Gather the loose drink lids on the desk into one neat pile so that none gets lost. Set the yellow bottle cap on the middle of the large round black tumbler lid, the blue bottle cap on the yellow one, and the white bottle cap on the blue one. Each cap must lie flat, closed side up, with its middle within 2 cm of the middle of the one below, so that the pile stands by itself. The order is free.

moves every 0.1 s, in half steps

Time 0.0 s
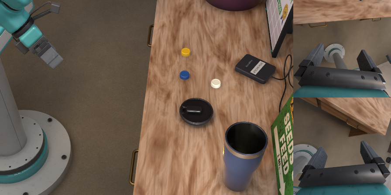C548 R433720478557581485537459417094 L478709575518591463465471411094

R500500500500500500466
R508502506
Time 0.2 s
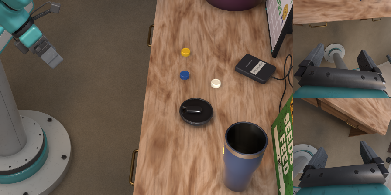C548 R434720479557581485536459417087 L478709575518591463464471411094

R521506513502500499500
R544510528506500498500
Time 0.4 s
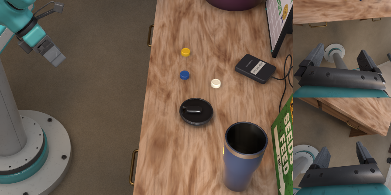C548 R436721480558581486536460416069 L478709575518591463464471411094

R568516544510502499500
R584520556512502498500
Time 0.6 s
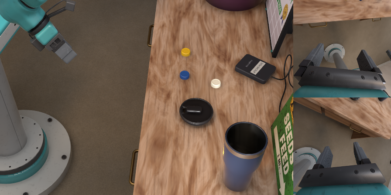C548 R445723486558581489536463414060 L478709575518591463465471411094

R589522559514500498500
R594522561516500497500
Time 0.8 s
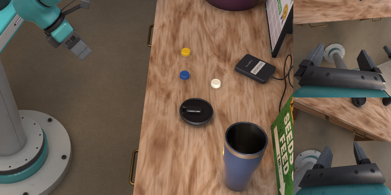C548 R455726492558581493535467412060 L478709575518591463464471411094

R594524561516502497500
R592524562516502497500
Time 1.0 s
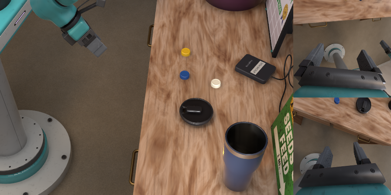C548 R465728499559581497534472410060 L478709575518591463464471411094

R594524561514502498500
R593524558514502498500
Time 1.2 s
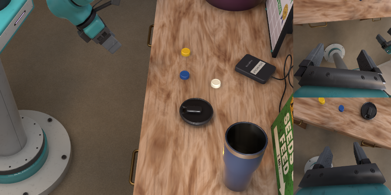C548 R475731506559581501533477409060 L478709575518591463464471411094

R593526559516500497500
R591524558516500497500
